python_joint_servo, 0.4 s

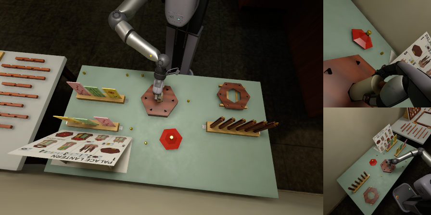R joints 84 16 79 97 -135 -69 82, 506 94 103, 0 -1 -100, 98 18 0, 33, tips 13 16 104, 20 61 105, 5 62 105, -9 36 47. Torso joints 769. Base. Camera 837 262 865, -33 -15 -93, -44 90 1
arm.servo_j([1.461, 0.288, 1.371, 1.689, -2.360, -1.210, 1.436])
arm.gripper.move(0.033)
arm.move_thumb(0.013, 0.016, 0.104)
arm.move_index(0.020, 0.061, 0.105)
arm.move_middle(0.005, 0.062, 0.105)
arm.move_ring(-0.009, 0.036, 0.047)
torso.move(0.769)
base.move(0.000, 0.000, 0.000)

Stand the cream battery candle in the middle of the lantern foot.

arm.servo_j([1.443, 0.282, 1.352, 1.673, -2.383, -1.190, 1.449])
arm.gripper.move(0.018)
arm.move_thumb(0.015, 0.035, 0.099)
arm.move_index(0.019, 0.051, 0.103)
arm.move_middle(0.004, 0.053, 0.102)
